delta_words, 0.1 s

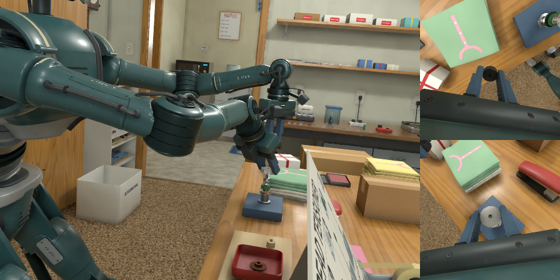R 177 257 995, 46 75 47, 71 1 -70, 36. L 211 211 1162, 0 100 0, -83 0 -55, 26. Base. Camera 380, 2 19 98, 100 -9 0

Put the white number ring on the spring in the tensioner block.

R down 6 tipaway 0 close 36 L right 0 close 13 B500500500
